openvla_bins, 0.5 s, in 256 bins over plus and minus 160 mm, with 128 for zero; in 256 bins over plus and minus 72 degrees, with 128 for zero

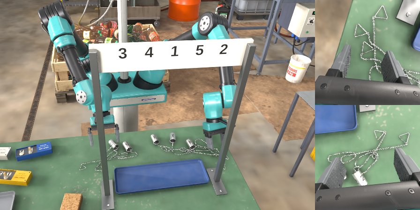R -217 147 1163, 11 99 5, -97 12 -22, 94. L 262 170 1243, 14 98 15, -93 19 -31, 60. Camera 910, 4 -80 -60

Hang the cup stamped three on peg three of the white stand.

128 128 128 128 128 128 255 131 132 126 128 128 128 58
